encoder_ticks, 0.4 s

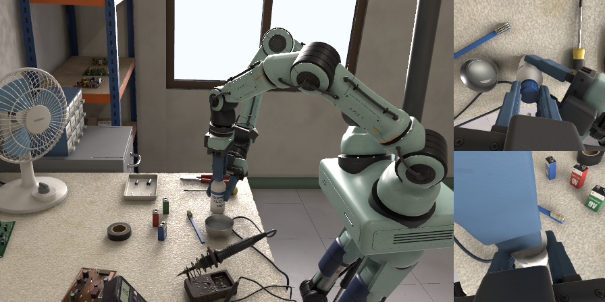R joints 4 43 -14 121 -81 -45 8, 406 -89 58, 41 71 -57, 87 -50 0, 43. L joints -26 51 11 84 -34 57 31, 406 -88 128, 0 0 -100, -40 -92 0, 25. Torso joints 332. Camera 528 1019 686, -11 -91 -40, -99 10 5
2098,2533,1893,3422,1128,1535,2136,43,1757,2631,2175,3005,1664,2702,2395,25,332

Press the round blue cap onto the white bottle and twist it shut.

2093,2531,1892,3423,1129,1543,2134,33,1831,2655,2289,3004,1558,2736,1850,0,332
